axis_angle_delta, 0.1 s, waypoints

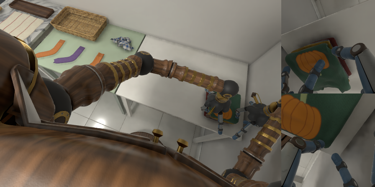R 506 -500 129, 0 5 -100, -30 -95 -5, 30, tips 0 -25 179, 140 0 163, 0 25 179, -146 0 158. L 495 -316 130, 1 -21 -98, -41 89 -20, 30, tips 0 25 179, 146 0 157, 0 -25 179, -146 0 158. Base. Camera 92 18 955, 38 16 -91, 37 -93 0

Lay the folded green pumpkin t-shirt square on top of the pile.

right position: 0.0 0.0 1.5; gripper: 3.1; thumb: 0.0 -0.1 0.1; index: 0.6 0.0 -0.6; middle: 0.0 0.0 0.0; ring: 0.0 0.0 0.0
left position: 0.0 0.0 1.5; gripper: 3.0; thumb: 0.0 0.1 0.0; index: 0.0 0.0 0.0; middle: 0.0 -0.1 0.0; ring: 0.1 0.0 0.1
base: 0.0 0.0 0.0
